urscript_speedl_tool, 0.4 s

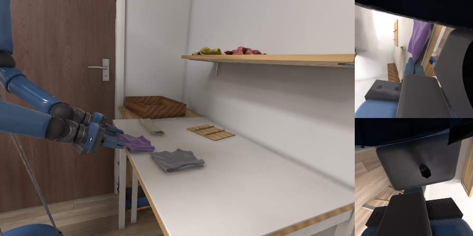R -184 300 705, 85 33 40, 30 -94 15, 4. L -217 299 814, 82 41 40, -37 91 -18, 7. Base. Camera 336, 2 25 97, 100 -8 0

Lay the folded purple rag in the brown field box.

speedl(in_tool([-0.001, 0.067, 0.002, 0.47, 0.02, -0.01]), a=5) # right
rq_move(250) # right
speedl(in_tool([-0.001, -0.064, -0.003, -0.40, -0.02, -0.01]), a=5) # left
rq_move(240) # left
set_base([0.000, 0.000, 0.000])
